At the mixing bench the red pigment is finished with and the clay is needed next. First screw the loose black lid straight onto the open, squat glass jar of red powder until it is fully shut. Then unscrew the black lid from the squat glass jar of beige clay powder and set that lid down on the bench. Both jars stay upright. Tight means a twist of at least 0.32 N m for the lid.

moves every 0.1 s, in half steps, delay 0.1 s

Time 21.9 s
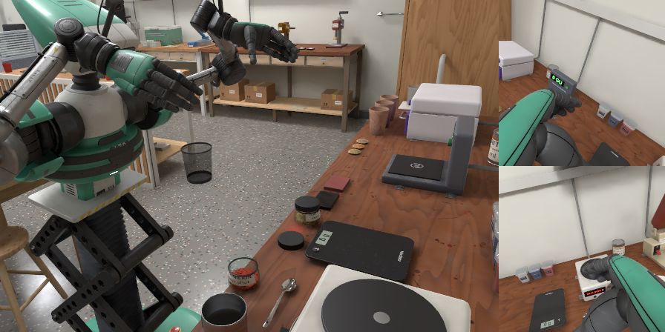C523 R464543438568565533552488416096t515488623i521606624m504606625r487607622l472604602e380565386 L512536500540558429411507455096t515512623i521394624m504394625r487393622l472396602e478558593

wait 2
Ri501500500r500489501l500498501
Ri502500500m501500500r500458494l502476507
Rm502500500r502436467l506446496
Rm502500500r503449447l507439468
Ri501500500r502476456l504462454
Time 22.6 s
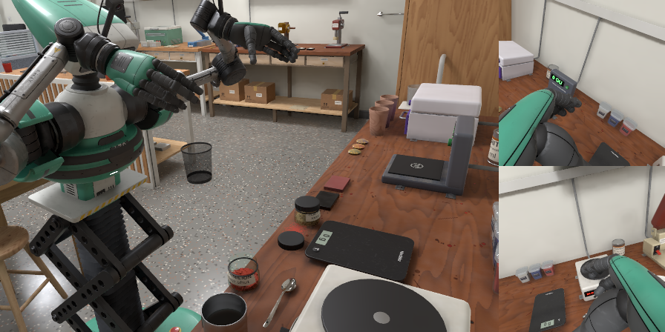C523 R464543438568565533552488416096t515488623i523605624m505606625r488563614l474578609e380565386 L512536500540558429411507455096t515512623i521394624m504394625r487393622l472396602e478558593

Rl502488463
Rl500500483
Rr500501495l501500494
Rr500500498
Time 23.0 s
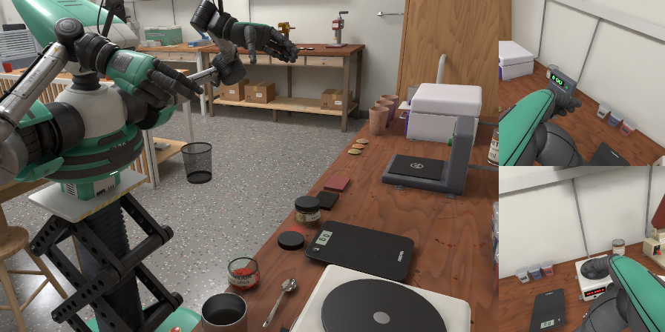C523 R464543438568565533552488416096t515488623i524605624m506606625r490539570l479539562e380565386 L512536500540558429411507455096t515512623i521394624m504394625r487393622l472396602e478558593

Rr500500498 Li501500500r500511501l500502501
Rr500500498 Li502500500m501500500r500542494l502524507
Rr500500498 Lm502500500r502564467l506554496
Li502500500m502500500r503552448l507561468
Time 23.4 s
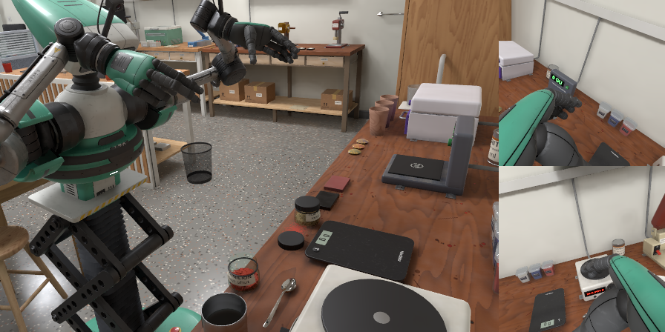C523 R464543438568565533552488416096t515488623i524605624m506606625r490540567l479539560e380565386 L512536500540558429411507455096t515512623i522395624m504394625r487409622l472402605e478558593

Lr502524456l504538454
Ll502512463
Lr500500495l500500483
Lr500499495
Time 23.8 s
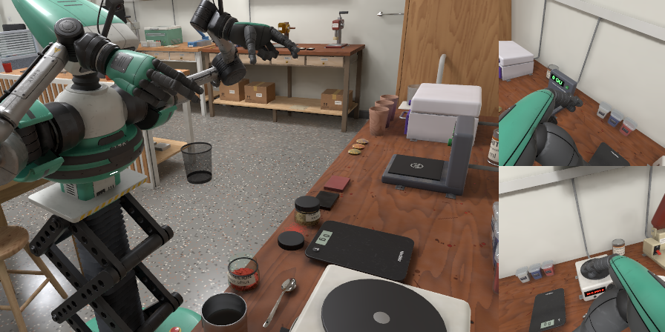C523 R464543438568565533552488416096t515488623i524605624m506606625r490540566l479539559e380565386 L512536500540558429411507455096t515512623i524395624m506394625r490460571l478461565e478558593

R509510502496494502500 L498504496500502500500r500500498
R523526506490484502500i500499500 L496512492500506500500t500499500r500500498
R541548510482470506500t500502501m500498500 L497524485499510502500r500500498
R555564514476458507500t500501500i500498501m500499500 L497534479499514502500i500501500m500501500r500500498
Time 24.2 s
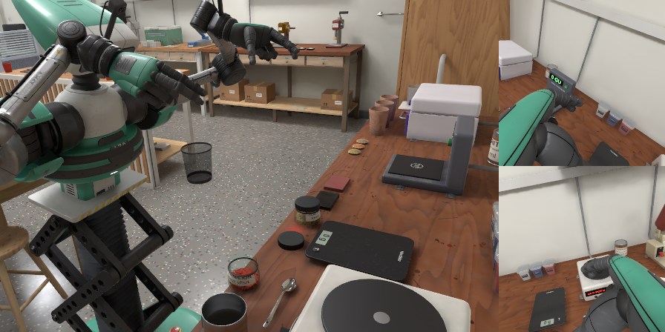C523 R466546439566567534556486419096t515488623i524605624m506606625r490540566l479539559e380566385 L511537499539557428410507457096t515512623i524395624m506394625r490460568l478461560e478558593

R563576518471452507500t500502501i500498501 L493540474499516502500
R566580521471450507500t500502501m500497500 L493540474499516502500t500498501i500502501m500503500
R567580522471450507500 L493538474499516502500t500500501i500500501m500501500
R567578522471450507500t500503501i500501500m500499500 L495538475499516502500t500498501i500501501m500502500
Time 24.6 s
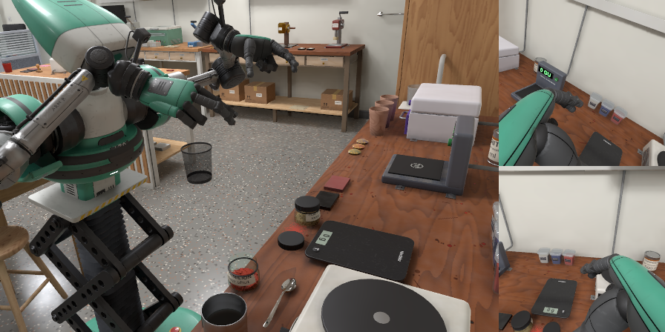C523 R477560442551577539579477443096t515490624i524603625m506605625r490540566l479539559e381574386 L510544494531557424406506466096t515511623i524396625m506395625r490460566l478461560e477562595

R567578522469450506500i500499500m500499500e538520513 L493540474500516503500t500499500i500501500m501500500
R567580522471450507500t500507502i500497501m500496501r500501499l500500499 L493540474500516503500
R567580522471450507500t500501500i500499500m500497500r500501500l500501500 L493540474499518502500
R569580523471450507500t500505501m500497500 L495540475499518502500t500499500i500501500m500502500
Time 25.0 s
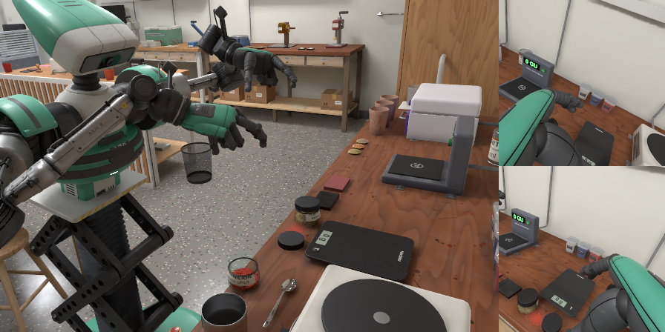C523 R490577447532587537594474479092t515493625i523599626m506602625r490540566l479539559e389579388 L508552488522558421403505476096t515509624i524397625m507396625r490460566l478461560e477565596

R568580525468450507500t500515502i500496501m500493500r500500498l500500498 L493540474499516502500t500501500i500500501m499501500
R566580526468450507500t500499500i500502499m500499500r500499500l500499500 L493538474499516502500t500499500i500501500m499502500e496506505
R566578526471450507500t500496498 L493538474499516502500t500500501i500499500m499500500
R566580526471450507500t500493498m500502500r500500501 L493538476499516502500i500501500m500501500
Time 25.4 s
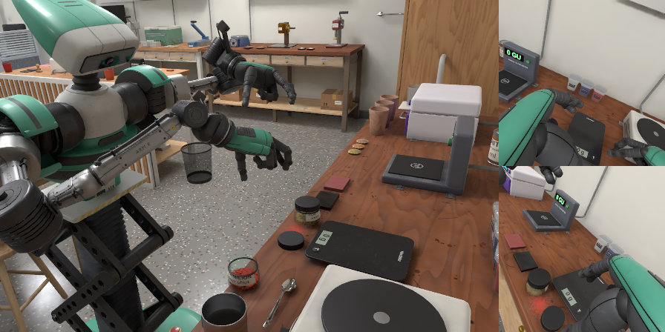C523 R502593451515595526596480518077t515503627i523595627m506596626r490540565l478539558e402582395 L507560483512557419401504488096t515510624i524398625m506397625r490460566l478461560e476568597

R562584525470450509500i501504498 L492540475499516502500i500500501m501500500
R556584523468452507500i501504498 L493538474499516502500
R540576517474458507500i501505498 L495534475499516502500
R520562511479466503500t500507501i500505499m500497500r500500499l501501500 L495528481499512502500
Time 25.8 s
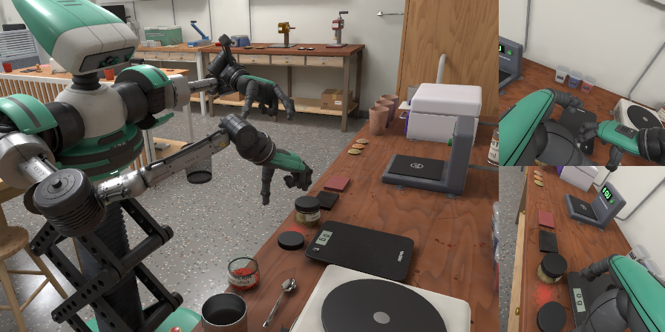C523 R514610455503599510585492552085t516497625i523595627m506598626r490540566l478539559e417583408 L505568478503557418400503499096t515509624i524398625m507398625r490460566l478461560e476570597

R505540504487478503500t499500500i500506498m500499500r500501500 L496516489m499500500
R498518499i500503498 L497506495500502500500
R498504499498498499500i500501499r500500501l500500501
Ri500502499
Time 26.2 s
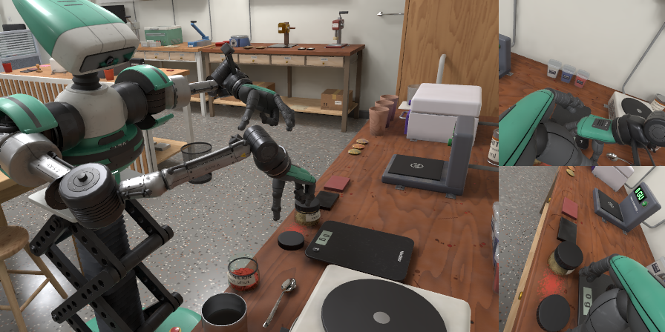C523 R517619456499600500575501567084t515498625i523597627m506596626r490541566l479539559e422584414 L505572475497556417400502504096t515509624i524398625m506398625r490460566l478461560e477571597

Ri500504498
Ri501504498
Rt500504501i500506499m500498500r500500499
R501520498t500499500i501506498m500501500 L499498502
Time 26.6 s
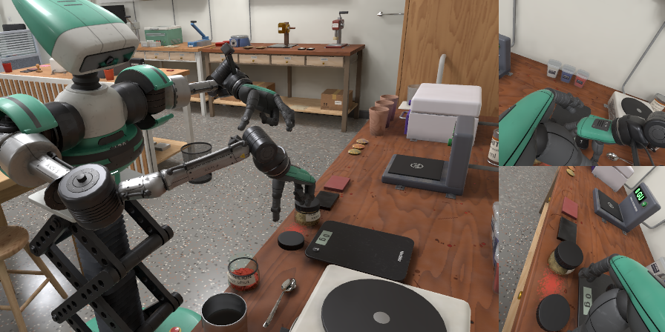C523 R517619456500600500575500566084t515497625i523595627m506597626r490540567l479539560e422584414 L505572475497556417400502504096t515509624i524398625m506398625r490460566l478461560e477571597

R503556497i500503498
R503582497t500497499i500499499e495532503
R504582498t500504501i500500501m500498500l500500499e493530505
R501562498t501512502i500497502m500494500r500500497l500500497
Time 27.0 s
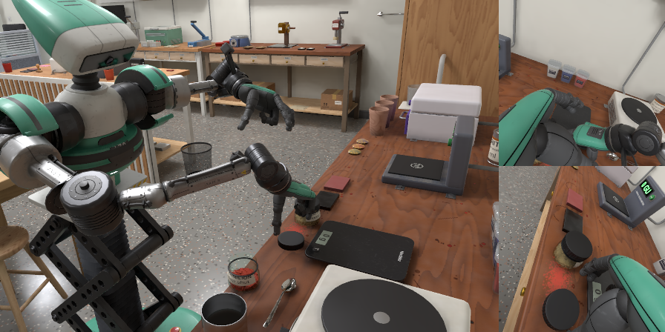C523 R517630455500600500575500566087t515496625i523598625m506597626r490540566l479539560e421588414 L505572475497556417400502504096t515509624i524398625m506398625r490460566l478461560e476571597

R500542500t500499500i500499500m500501500r500500501l501500500
R499522502i500498499r500500501l500500501
Ri500502498
R500502500i500502498 L500500500
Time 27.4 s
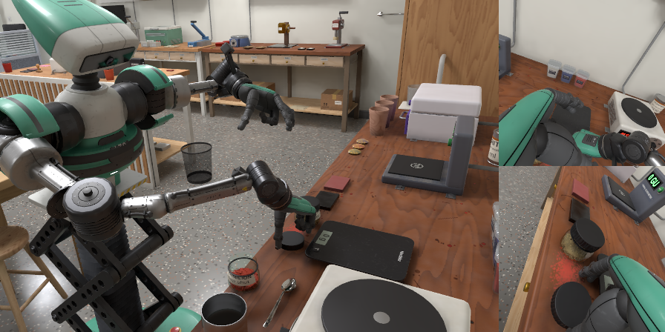C523 R517638455500600500575500566084t515498625i523596627m506597626r490540566l479539559e421592415 L504572475497556417400502504096t515509624i524398625m506398625r490460566l478461560e476571597

Ri500501499
hold
Rt500501499i500496500m500497499
R498502499t500503499i500495500m500496499
R498504499t500503500m500496500
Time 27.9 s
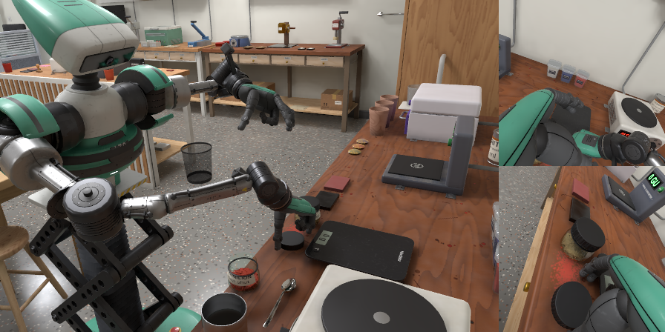C523 R517638455500600500575500566084t515497625i523596625m506596625r490540566l478539560e421592415 L505572475497556417400502504096t515509624i524398625m506398625r490460566l478461560e476571597

R498508499t500504501i500497501m500497501
R500510500t501513501i500493501m500493500r500500498l501500498
R500512500t500501500i501500500m500499500r499500500l501500500
R500510500i500502499r500500501
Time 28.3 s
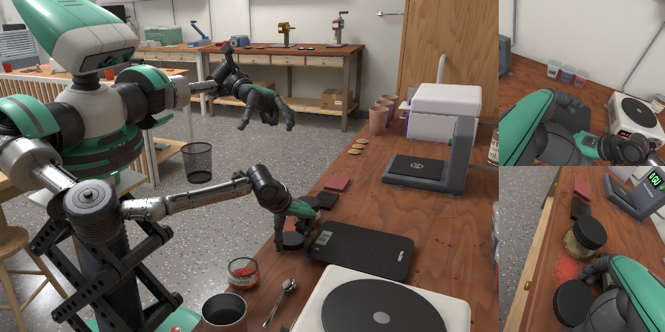C523 R517640455500600500575500566070t515505625i523589626m506590625r490540565l479539559e420592415 L505572475497556417400502504096t515509624i524398625m506398625r490460566l478461560e476571597

R500500500r500500501l500500501
Rt500496499
hold
Rt500499500
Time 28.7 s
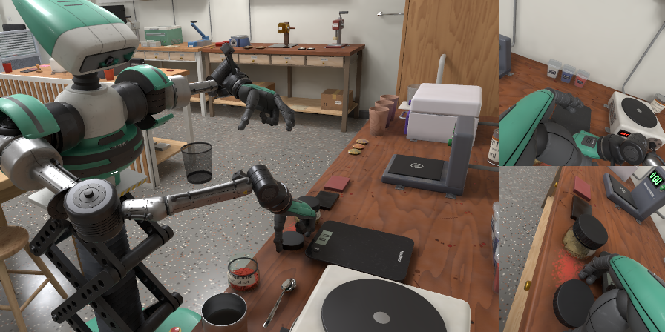C523 R518640455500600500575500566077t515501624i523593625m506592625r490540566l479539560e421593416 L505572475497556417400502504096t515509624i524398625m506398625r490460566l478461560e476571597

hold
R499498502t500501500
Rt500504500i500495500m500497500
Rt500509500i500489500m500491500
R500496500t500512500i500486500m500488500
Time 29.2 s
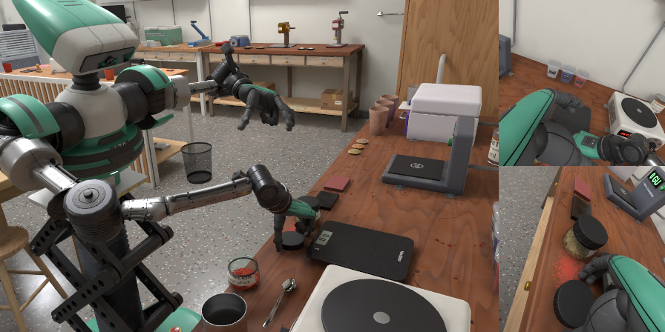C523 R517640455500600500575500566073t515502624i523590625m506591625r490540566l479539560e420593415 L505572475497556417400502504096t515509624i524398625m506398625r490460566l478461560e476571597

Rt500512500i500487500m500488500
Rt500501500i500499500
Rt502518499i499491500m500494499r500500498l500500499
Rt503537493i498483498m500487496r500500497l500500497
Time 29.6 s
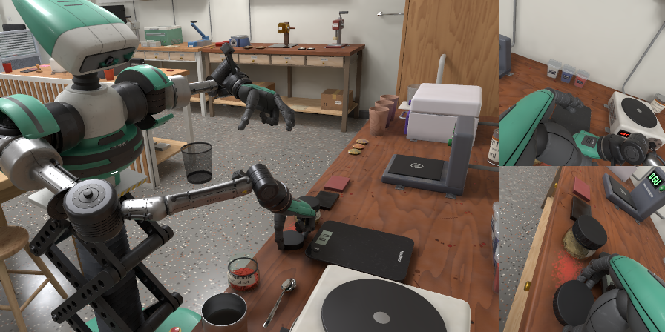C523 R517640455500600500575500566059t515507624i524582625m506580626r490540566l479539560e420592415 L505572475497556417400502504096t515509624i524398625m506398625r490460566l478461560e476571597

Rt504550486i498476496m500481494r500500497l501500497
Rt504547486i498475495r500500497
Rt504549484i498471494m500477493r500500497l501501498
R498488499t505548484r500500497l501501498
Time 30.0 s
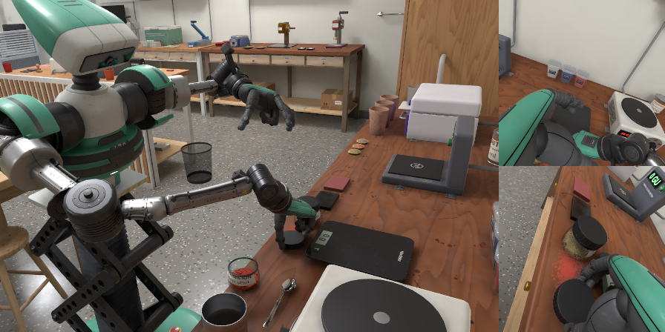C523 R517640455500600500575500566055t515511625i524582625m506580625r490540562l479539557e420592415 L505572475497556417400502504096t515509624i524398625m506398625r490460566l478461560e476571597

R498472499r500500497l500500498
R498446499500504500500r500500497l500500498 L496510492500502500500
R495426496502506501500 L494526479500504500500
R486418483502510501500t505546485i497473494m499478493r500501498l500501498 L491546464500506500500
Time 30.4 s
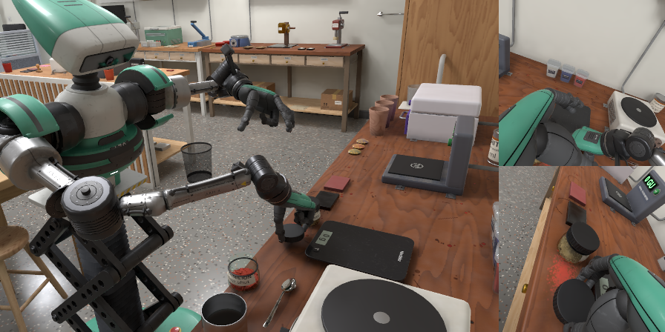C523 R517633455500600500576500565055t514511624i525582626m507580625r490540559l479540554e420591414 L504573474497556418400502505096t515509624i524398625m506398625r490460566l478461560e477572597

R471424463500512500500t505544487m499479494r500501498l500501498 L487564450499510502500
R453444441500514500500t505543488i497474495 L483574442499512502500
R440466425500516500500t505542488i497475495m499480494r500501499l500501499e435488434 L481578441499512502500
R432484419502516501500l500501499e427494435 L481576441500512500500
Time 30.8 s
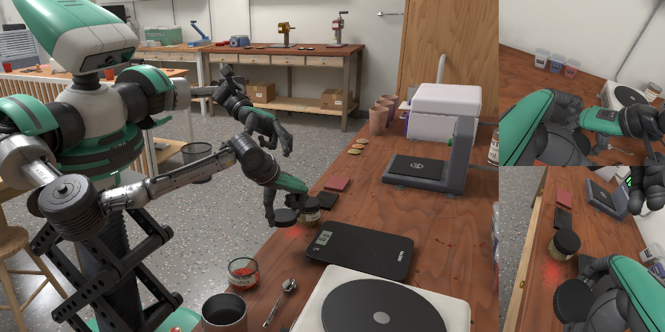C523 R511619447500600500581500559055t515511624i525582625m506580625r490541557l478541552e416586407 L502586464491556418401501512096t515509624i524398625m506398625r490460566l478461560e480577591

R431488417502514501500t504541489m500481495r499502499e423496439 L483576442500512500500
R431488417500514503500 L483576442499510502500e515536453
R432486416499514502500 L484576440499510502500
R442488426500512500500 L484574440499512502500
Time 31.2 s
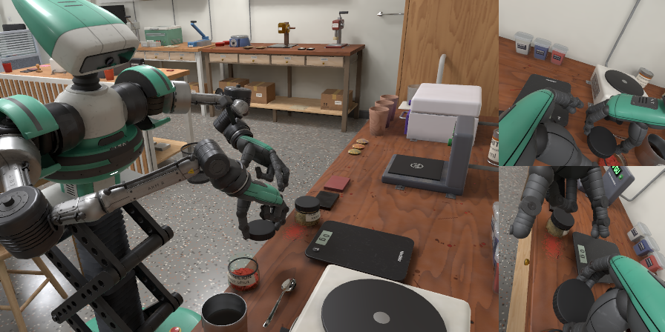C523 R497617430500600500587500549055t515511624i525582625m506580625r490542556l478542551e400585395 L498601452484556418402501520096t515509624i524398625m506398625r490460566l478461560e483584582

R452492442500510500500 L483578442500512500500
R471496466 L485576449500510500500
R487496484 L487574459499510502500e496536463
L493564471499508502500e496528476
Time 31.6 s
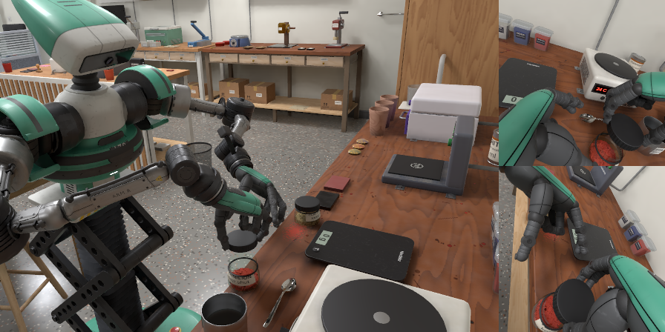C523 R489615420501600500590499544055t515511624i525582625m507580625r490543556l478542551e388584389 L495617441477556420404500528096t515509624i524398625m506398625r490460566l478461560e484593572

L496550483500506500500e496520483
L496532492500504500500e496514492
L498512496
hold
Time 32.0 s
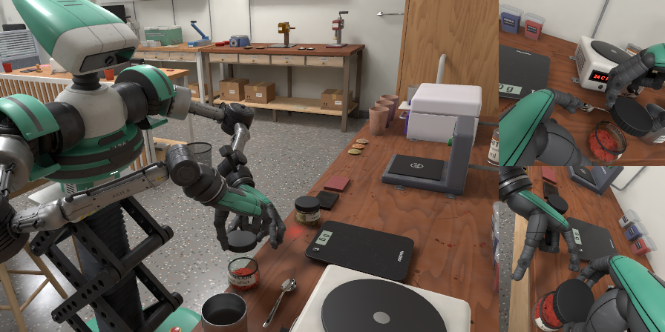C523 R489615420500600500590500545055t515511624i525582625m507580625r490543556l478542551e388584389 L494626437473555421405500532096t515509624i524398625m506398625r490460566l478461560e484597568

Rt504542488i497475495
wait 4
L502498501
hold
hold
hold
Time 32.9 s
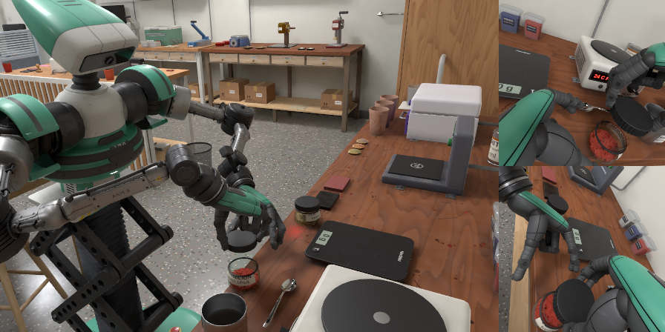C523 R489615420500600500590500545055t515511624i524582625m507580625r490543556l478542551e388584389 L494626438473555421405500532096t515509624i524398625m506398625r490460566l478461560e484597568

R500506500 L497508487t500498501i500501500m500501500
R500514500 L496516471i500502500m500502500
R500524500 L493530452t500494502i500503501m500503501l501499499
R501528498 L493534442t500500499i500501500m500501500
R501528498 L490536446498498499500t500496501i500503501m500503500e493526445
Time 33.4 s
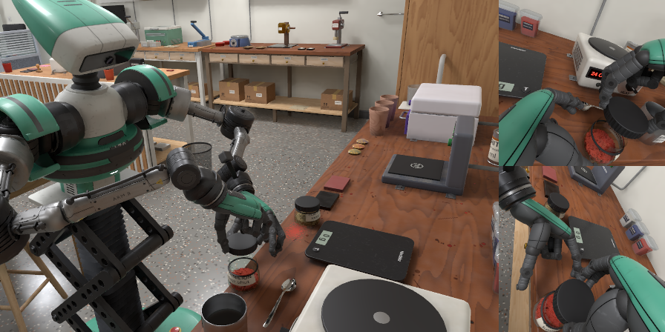C523 R489618420500600500590500545055t515511624i524582625m507580625r490543556l478542551e388585389 L493629433473555421405500532091t515506625i524400626m506399625r490460566l478461560e483600563

R500524500 L490530456t500490502i500506501m500506500r500500497l500500498e493522455
R499520502 L490522471t500502500i500499500m500499500r500499500l500500501e493516468
R499514502 L492514481500500500500i500497499r500500501e494512479
R500506500 L496506489l500500501
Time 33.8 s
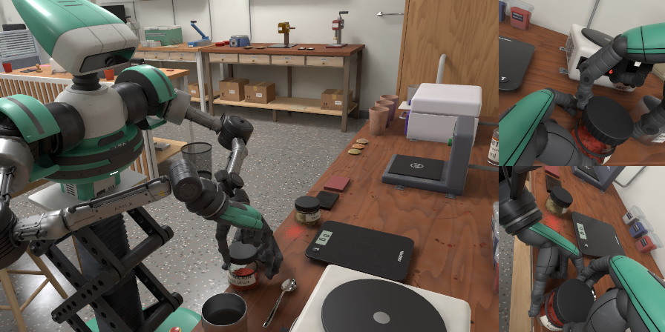C523 R489623420500600500589500545055t515511624i524582625m507580625r490543556l478542551e387587389 L492636423474555420405500531084t515501626i524402626m506402626r490460565l479461559e482605553

hold
R500500500 L500500500
hold
hold
Lt500497500i500505500m500505500
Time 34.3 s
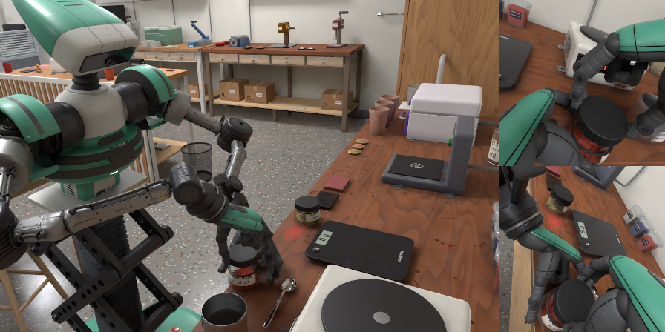C523 R489624420500600500590500545055t515511624i524582625m507580625r490543556l478542551e387587389 L491636422474555420405500531092t515506625i524400625m506400625r490460566l478461559e481605553

L499504502
L499506502t500497500i500504500
L500510500t500497500i500502500m500502500
L500510500m500502500
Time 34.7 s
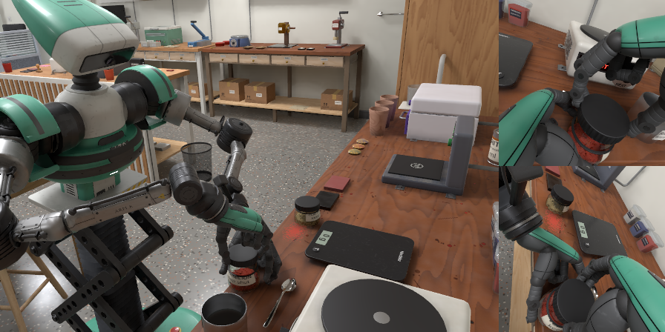C523 R489624420500600500590500545055t515511624i524582625m507580625r490543556l478542551e387587389 L491637422474555420405500531083t515503625i524405626m506404625r490460566l478461559e481606553

Rt505543488 L500500500t500486502i500507501m500508500r500499498l500500498
Lt501473500i499514501m500514499r500500497l500500497
Lt501469498i499516500m500515498r500500497
Lt501476496i499513499m500512498r500500497l501499498
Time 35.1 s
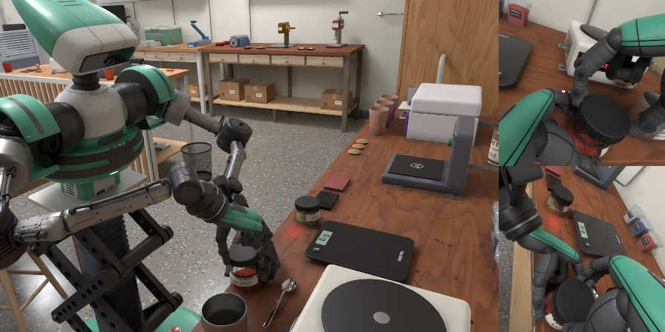C523 R489624420500600500590500545055t516511625i524582625m507580625r490543556l478542551e387587389 L491637422474555421405500531061t515489626i523412626m506413625r490460564l479461557e481606553

Lt501477496i499514499m500512498r500500497l501499498
Lt502475495i499515498m500514498r500500497l501499498
Lt501507499i501497499m500500501r500500499l500501500
L497498500t502486498i500507500m500510499r500500503l500501504
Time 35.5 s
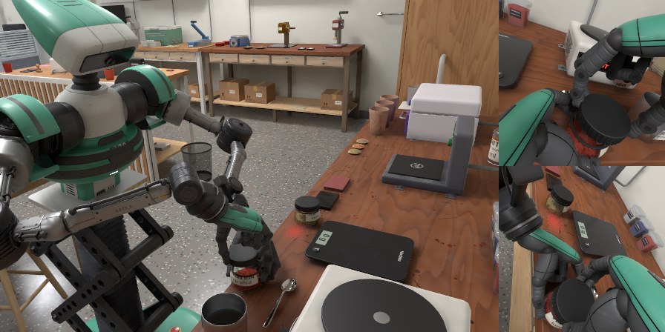C523 R489624420500600500590500545055t516511625i524582625m507580625r490543556l478542551e387587389 L491637422474555421405500531061t514490625i523414625m506414625r490460561l479460554e481606553

L497496500t503465492i499518498m500519496r500499501l500501502
Lt504451485i498525497m500526493r500499498l500499499
Lt504452485i498526496m500527493l500500498
Lt505452484i498526496l500499498
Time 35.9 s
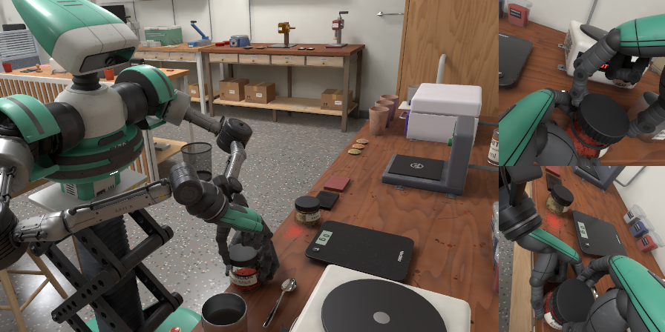C523 R489624420500600500589500545055t516511625i524582625m507580625r490543556l478542551e387587389 L491637422474555421405500531059t514489625i523415625m506415625r490459561l479460556e481606553

Lt505451483i498527495m499529492r500500497l500499498
Lt505450483i498529495m499530492
hold
Lt506448482i498529495m499531491r500499498l500499498
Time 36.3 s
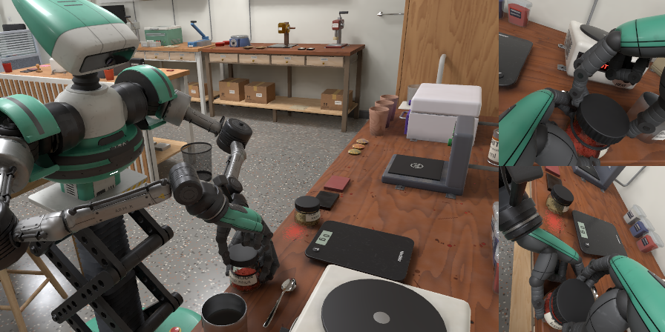C523 R489624420500600500590500545055t516511625i524582625m507580625r490543556l478542551e387587389 L491637422474555421405500531059t514489625i523415625m506416625r490459558l478459553e481606553

hold
hold
Li498529494r499499499l500500499
Rt503543488i497474495
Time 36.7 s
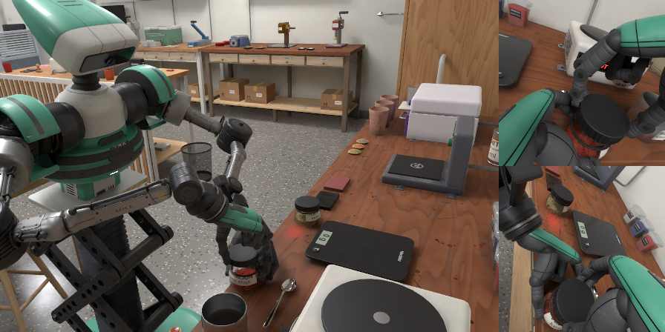C523 R489624420500600500590500545055t516511625i524582625m507580625r490543556l478542551e387587389 L491637422474555421405500531059t514490625i523416625m506417625r490458556l478458551e481606553

hold
R502502501
R504504501
R506508499
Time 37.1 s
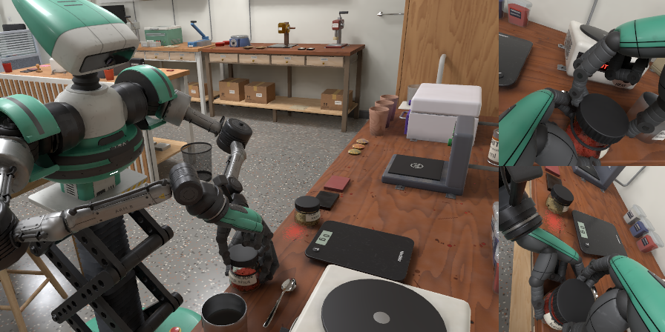C523 R489624420500600500590500545055t516511625i524582625m506580625r490543556l478542551e387587389 L491637422474555421405500531059t514490625i523416625m506417625r490458556l478458551e481606553

R501510498
R498510499 L500498500
R498510499
R500510500
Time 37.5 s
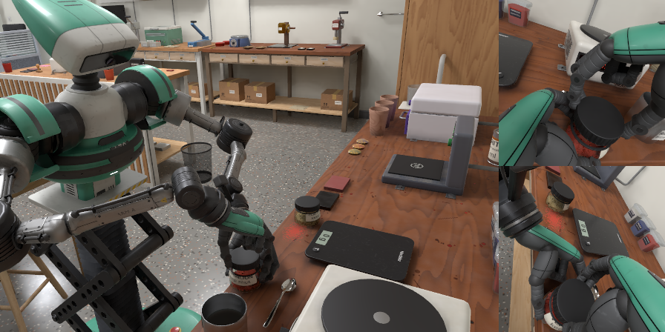C523 R490626420500600500589500545055t516511625i524582625m506580625r490543556l478542551e387588390 L491637422474555421405500531059t514490625i523416625m506417625r490458556l478458551e481606553

R499510502
R499508502
hold
hold
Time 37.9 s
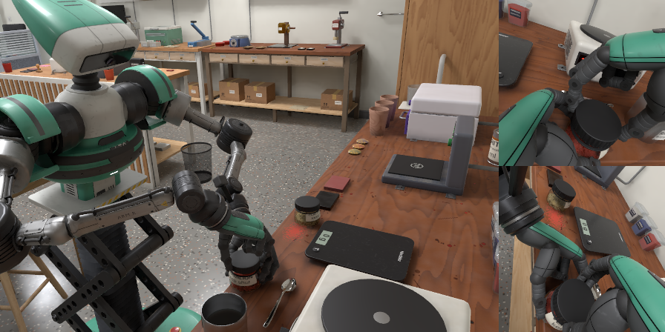C523 R490628420500600500590500545055t516511624i524582625m506580625r490543556l478542551e387589390 L491637422474555421405500531059t514490625i523416625m506417625r490458556l478458551e481606553

hold
Rt502543488m500480495
hold
R500502500500510500500
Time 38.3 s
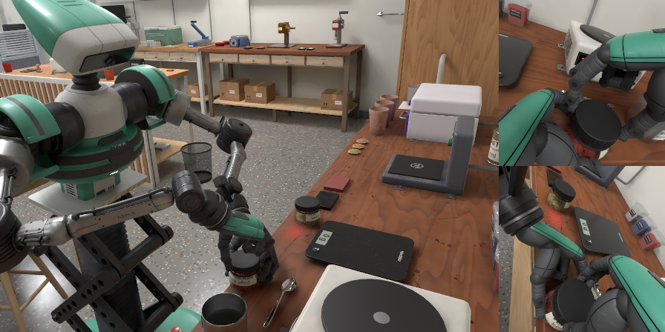C523 R490628420500600500590500545055t515511624i524582625m506580625r490543556l478542551e387589390 L491637422474555421405500531059t514490625i523416625m506417625r490458556l478458551e481606553

R500502500500526500500
R500504500500544500500
R499504502500558500500
R499506502500574500500
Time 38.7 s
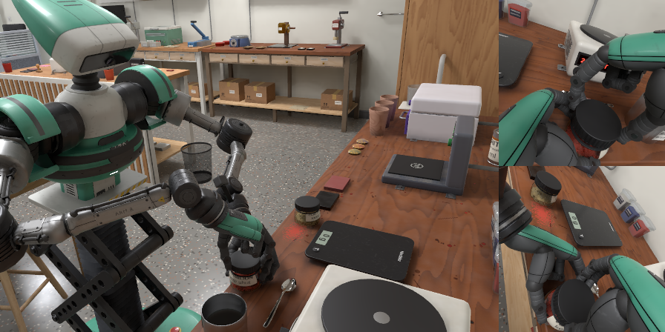C523 R490628420500600500597500525055t513511624i524581625m507580625r490543556l478542551e386589389 L491637422474555421405500531059t514490625i523416625m505417625r490458556l478458551e481606552

R499506502500590500500t506542489i497476495m499481495
R502506501502600501500
R502506501502602501500e549508522
R502506501500602500500
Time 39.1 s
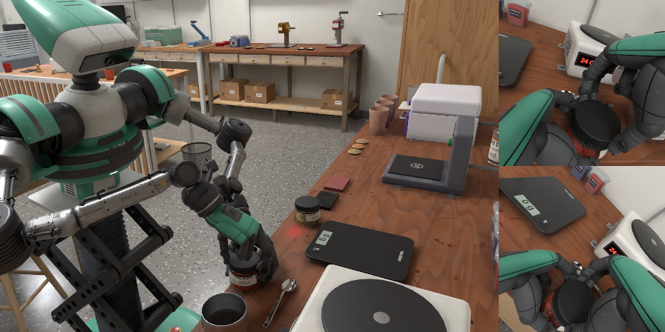C523 R489628420500600501594500466055t513510624i524581625m506580625r490543556l478542551e388590390 L491637422474555421405500531059t514490625i523416625m505417626r490458556l478458551e481606552

R502506501500604500500
R502506501500604500500
R503506500499604502500t508543488e581510556
R503508500500604503500e581500559
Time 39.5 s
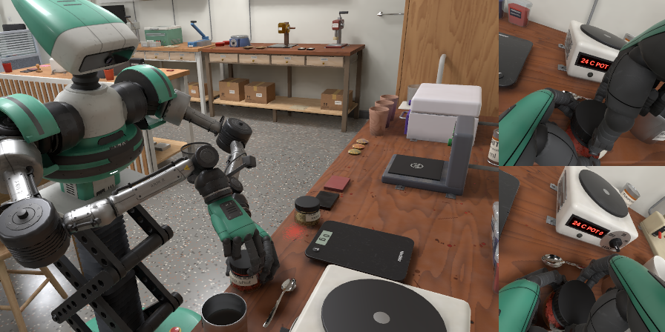C523 R489628420501600501550500414055t512510624i523581625m506580625r490543556l478542551e401592397 L491637422474555421405500531059t514490625i523416625m505417626r490458556l478458551e481606552

R503508503500602503500e580448548
R502508504502602501500t510545488e575404541
R502508501500604500500e570388547
R503508500502596501500t506524497i499488498m500490498e558414555
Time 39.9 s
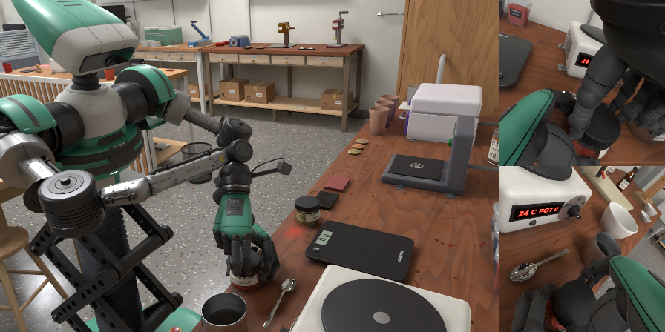C523 R489628420500600500483500401055t511510624i523580625m506580625r490543556l478542551e416583406 L491637422474555421405500531059t514490625i523416625m505416626r490458556l478458551e481606552

R504506498502582501500t499500500i500499500m500499500e546444554
R504506498500556500500t499499500i500501500m500501500e529470540
R504506498501528498500t501499500i500501500m500501500
R503498500501500498500t503499500i500502500m500501500e499484502
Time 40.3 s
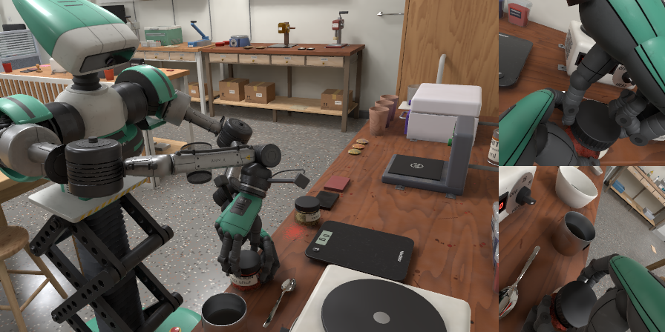C523 R489628420500600499439499421059t509507624i523582625m505582625r490543556l478542551e425570416 L491637422474555421405500531059t513490625i523416625m505417626r490458556l478458551e481606552

R500488500501478498500t502498500i500503500m500501500e490464490
R499482502500454500500t503493499i500509500m501507500r500500503l501498502e481446479
R499488502500430500500t503493500i500510500m501512500r500499504l500499503e471452466
R499496502500416500500t503496500i500506500r500498507l501498506e457460454
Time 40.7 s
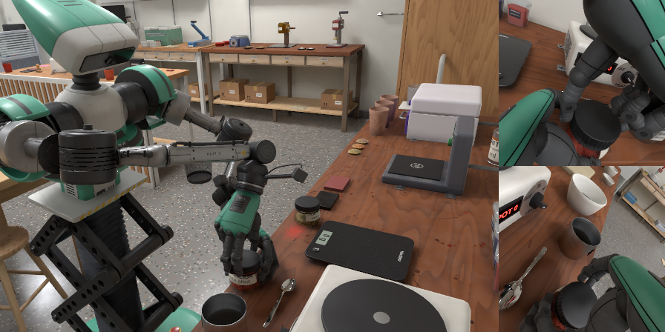C523 R490627420500600500456500410069t512503624i523588625m506587625r490542557l478541552e424564414 L491637422474555420405500532059t515490625i523416625m505417626r490458556l478458551e481606552

R498498499500412500500t502500501i501500500m500503500l500500504
R498498499500412500500i500498500m500497500r500500504l500500502
R499498502500410500500t501502500r500500502l500500502
R499500502498420499500t501507500i500494500m500496500r500500503l501499503
